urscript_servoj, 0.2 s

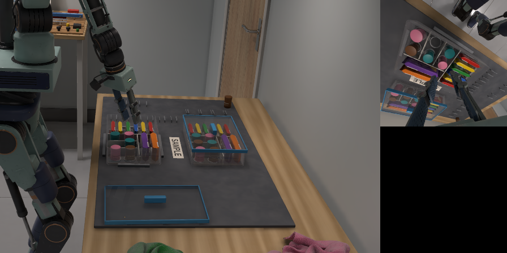R joints 69 29 31 138 22 14 -109, 349 -152 125, 28 21 -94, -71 70 -6, 39. Torso joints 406. Base. Camera 298 -1783 822, 14 90 -41, 99 -12 8
servoj([1.2120, 0.5071, 0.5455, 2.4016, 0.3837, 0.2422, -1.9080])
rq_move(184)
set_torso([0.406])
set_base([0.000, 0.000, 0.0000])

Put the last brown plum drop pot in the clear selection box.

servoj([1.0116, 0.4836, 0.5107, 2.3829, 0.4342, 0.2107, -1.7425])
rq_move(172)
set_base([0.000, 0.000, 0.0002])
